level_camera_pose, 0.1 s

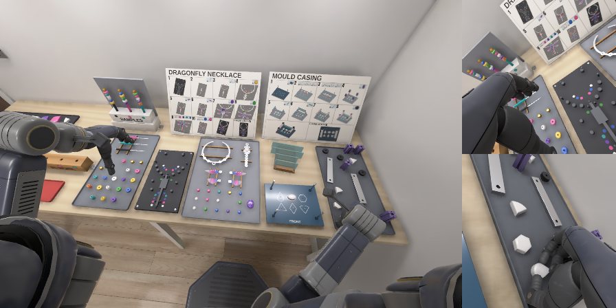R 408 660 210, 0 100 0, 82 0 57, 8, tips 18 30 106, 18 63 108, 6 44 68, -10 40 61, -21 40 55. L -333 434 329, 0 100 0, -9 0 -100, 96, tips 15 12 123, 21 -106 124, 4 -106 125, -13 -107 122, -28 -104 102. Base. Camera 664, 0 79 61, 100 0 0
R602665303500600500582500557008t500500500i500500500m500500500r500500500l500500500 L417608332500600500491500400096t500500500i500500500m500500500r500500500l500500500 B500500500

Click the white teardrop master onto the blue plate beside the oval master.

R602663303500600500582500557005t500501499i501496498m500500497r500501498l500500498
